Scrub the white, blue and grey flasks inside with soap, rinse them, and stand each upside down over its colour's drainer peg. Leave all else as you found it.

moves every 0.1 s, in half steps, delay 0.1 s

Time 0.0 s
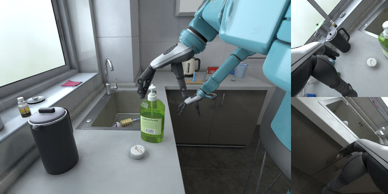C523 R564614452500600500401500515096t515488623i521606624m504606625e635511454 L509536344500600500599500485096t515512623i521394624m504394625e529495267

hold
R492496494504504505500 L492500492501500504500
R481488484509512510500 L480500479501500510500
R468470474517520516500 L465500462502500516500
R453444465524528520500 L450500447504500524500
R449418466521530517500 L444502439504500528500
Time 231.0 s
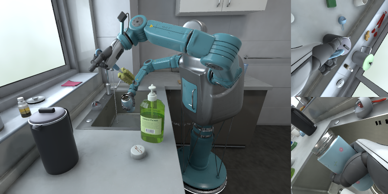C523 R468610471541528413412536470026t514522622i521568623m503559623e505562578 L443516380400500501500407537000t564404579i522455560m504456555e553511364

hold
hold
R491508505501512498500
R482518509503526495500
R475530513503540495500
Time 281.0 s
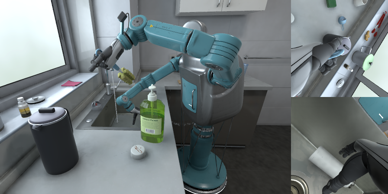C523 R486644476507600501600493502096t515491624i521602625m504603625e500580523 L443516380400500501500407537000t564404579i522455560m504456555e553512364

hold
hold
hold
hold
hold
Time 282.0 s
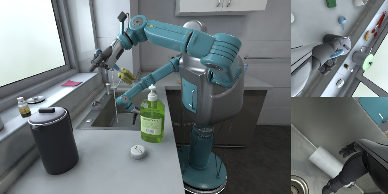C523 R486644476507600501600493502096t515491624i521602625m504603625e500580523 L443516380400500501500407537000t564404579i522455560m504456555e553512364

hold
hold
hold
hold
hold
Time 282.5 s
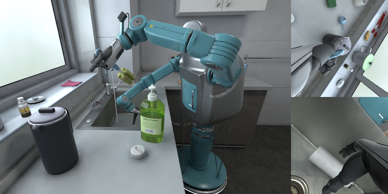C523 R486644476507600501600493502096t515491624i521602625m504603625e500580523 L443516380400500501500407537000t564404579i522455560m504456555e553512364

hold
hold
hold
hold
hold
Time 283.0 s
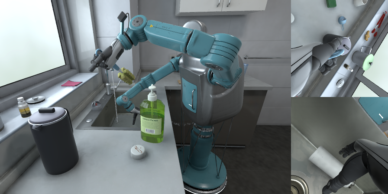C523 R486644476507600501600493502096t515491624i521602625m504603625e500580523 L443516380400500501500407537000t564404579i522455560m504456555e553512364

hold
hold
hold
hold
hold
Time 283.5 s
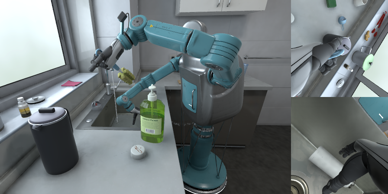C523 R486644476507600501600493502096t515491624i521602625m504603625e500580523 L443516380400500501500407537000t564404579i522455560m504456555e553512364

hold
hold
hold
hold
hold
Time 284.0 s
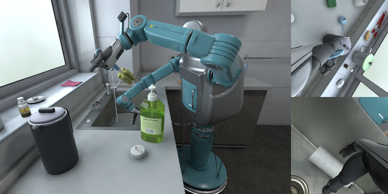C523 R486644476507600501600493502096t515491624i521602625m504603625e500580523 L443516380400500501500407537000t564404579i522455560m504456555e553512364

hold
hold
hold
hold
hold
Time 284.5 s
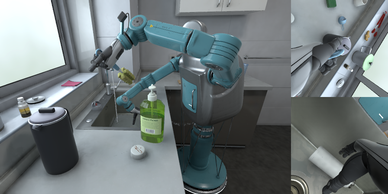C523 R486644476507600501600493502096t515491624i521602625m504603625e500580523 L443516380400500501500407537000t564404579i522455560m504456555e553512364

hold
hold
hold
hold
hold
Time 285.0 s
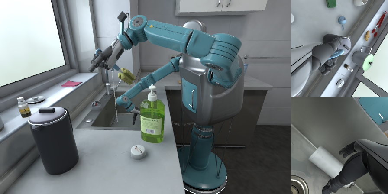C523 R486644476507600501600493502096t515491624i521602625m504603625e500580523 L443516380400500501500407537000t564404579i522455560m504456555e553512364

hold
hold
hold
R506516500
R510532499
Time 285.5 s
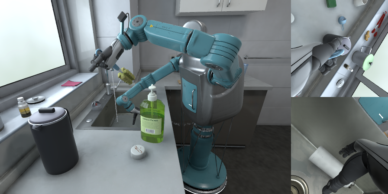C523 R486644476507600501600493502096t515491624i521602625m504603625e500580523 L443516380400500501500407537000t564404579i522455560m504456555e553512364

R515542500
R511538501500502500500
R500526500499502504500
R485510500498500509500
R475498499499500513500
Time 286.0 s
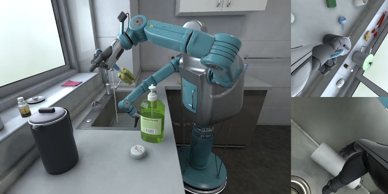C523 R488653476506600500600494501096t515491624i521602625m504603625e503584521 L443516380400500501500407537000t564404579i522455560m504456555e553512364

R469492500500500516500
R469492500500500516500m500499500
R469492500500500516500
R468490498498500517500m500498500
R466492499498500517500
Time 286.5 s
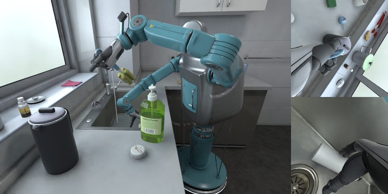C523 R480651476493600500600507502096t515491624i521602625m504604625e501581522 L443516380400500501500407537000t564404579i522455560m504456555e553512364

R469494500500500516500m500498500
R471498502500500516500
R480502501
R490502503m501498501
R499490502
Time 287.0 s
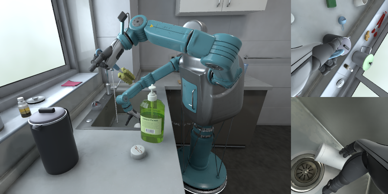C523 R473649475481598499598519502096t515491624i521602625m503603624e500579524 L443516380400500501500407537000t564404579i522455560m504456555e553512364

R505476503
R521476500496500495500m500500501
R540486501492500486500m500501500e497506526
R551500503490498480500e503512526
R551506503490498478500
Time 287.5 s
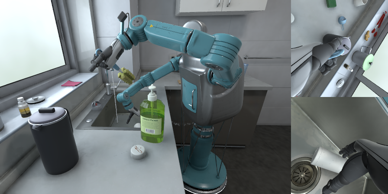C523 R475645475483598498598517501095t515491624i521602625m504601626e499579528 L443516380400500501500407537000t564404579i522455560m504456555e553512364

R546506502490500480500m500501500
R538506502493500483500
R523504500
R508502500499500496500
hold
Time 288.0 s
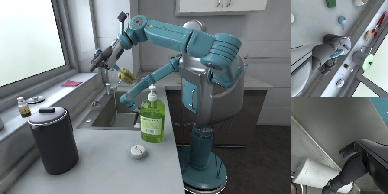C523 R488647476500599490600501501096t515491624i521602625m504603626e501583533 L443516380400500501500407537000t564404579i522455560m504456555e553511364

R500500500
hold
hold
hold
hold
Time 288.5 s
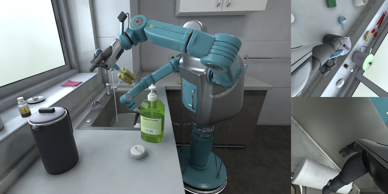C523 R488647475500599490600500501096t515491624i521602625m504603626e501583533 L443516380400500501500407537000t564404579i522455560m504456555e553511364

hold
hold
hold
hold
hold
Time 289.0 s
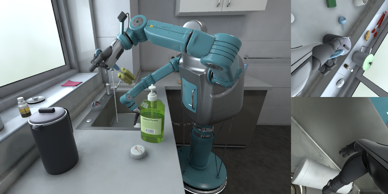C523 R488647475500599490600500501096t515491624i521602625m504603626e501583533 L443516380400500501500407537000t564404579i522455560m504456555e553511364

hold
hold
hold
hold
hold
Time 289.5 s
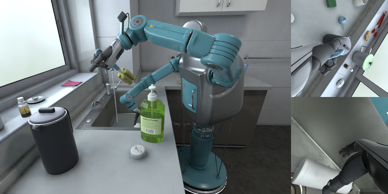C523 R488647475500599490600500501096t515491624i521602625m504603626e501583533 L443516380400500501500407537000t564404579i522455560m504456555e553511364

hold
hold
hold
hold
hold
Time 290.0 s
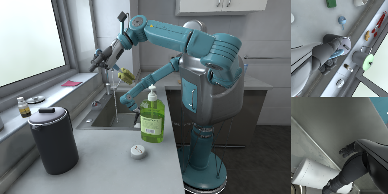C523 R488647475500599490600500501096t515491624i521602625m504603626e501583533 L443516380400500501500407537000t564404579i522455560m504456555e553511364

hold
hold
hold
hold
hold
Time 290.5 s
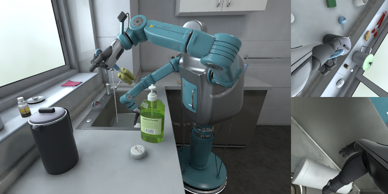C523 R488647475500599490600500501096t515491624i521602625m504603626e501583533 L443516380400500501500407537000t564404579i522455560m504456555e553511364

hold
hold
hold
hold
hold
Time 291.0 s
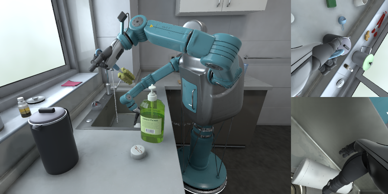C523 R488647475500599490600500501096t515491624i521602625m504603626e501583533 L443516380400500501500407537000t564404579i522455560m504456555e553511364

hold
hold
hold
hold
hold
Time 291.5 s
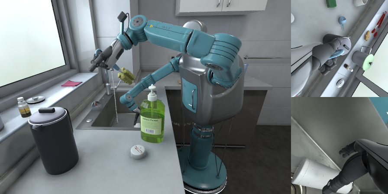C523 R488647475500599490600500501096t515491624i521602625m504603626e501583533 L443516380400500501500407537000t564404579i522455560m504456555e553511364

hold
hold
hold
hold
hold
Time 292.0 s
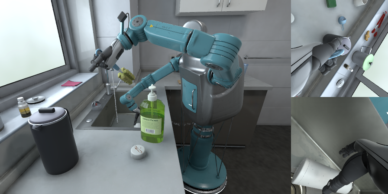C523 R488647475500599490600500501096t515491624i521602625m504603626e501583533 L443516380400500501500407537000t564404579i522455560m504456555e553511364

hold
hold
hold
hold
hold
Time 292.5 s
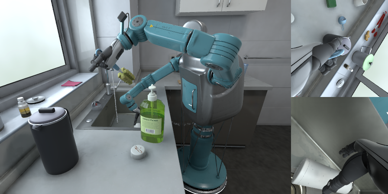C523 R488647475500599490600500501096t515491624i521602625m504603626e501583533 L443516380400500501500407537000t564404579i522455560m504456555e553511364

hold
hold
hold
hold
hold
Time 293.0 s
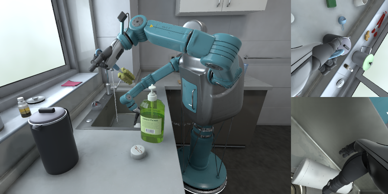C523 R488647475500599490600500501096t515491624i521602625m504603626e501583533 L443516380400500501500407537000t564404579i522455560m504456555e553511364

hold
hold
hold
hold
hold
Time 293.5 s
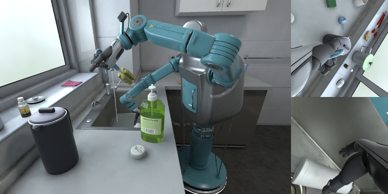C523 R488647475500599490600500501096t515491624i521602625m504603626e501583533 L443516380400500501500407537000t564404579i522455560m504456555e553511364

hold
hold
hold
hold
hold
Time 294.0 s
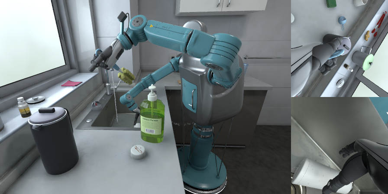C523 R488647475500599490600500501096t515491624i521602625m504603626e501583533 L443516380400500501500407537000t564404579i522455560m504456555e553511364

hold
hold
hold
hold
hold
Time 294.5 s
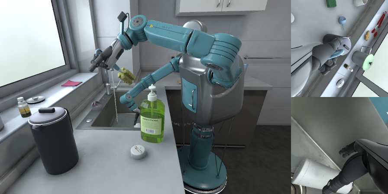C523 R488647475500599490600500501096t515491624i521602625m504603626e501583533 L443516380400500501500407537000t564404579i522455560m504456555e553511364

hold
hold
hold
hold
hold
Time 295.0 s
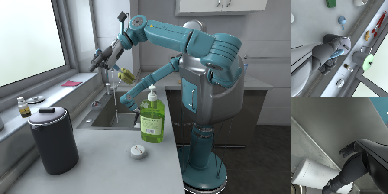C523 R488647475500599490600500501096t515491624i521602625m504603626e501583533 L443516380400500501500407537000t564404579i522455560m504456555e553511364

hold
hold
hold
hold
hold
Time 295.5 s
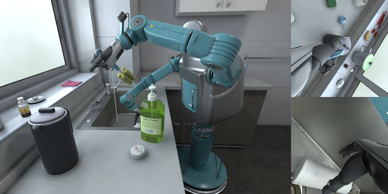C523 R488647475500599490600500501096t515491624i521602625m504603626e501583533 L443516380400500501500407537000t564404579i522455560m504456555e553511364

hold
hold
hold
hold
hold
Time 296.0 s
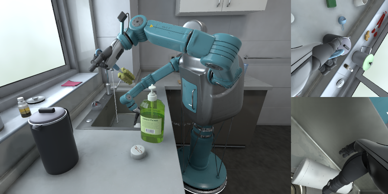C523 R488647475500599490600500501096t515491624i521602625m504603626e501583533 L443516380400500501500407537000t564404579i522455560m504456555e553511364

hold
hold
hold
hold
hold
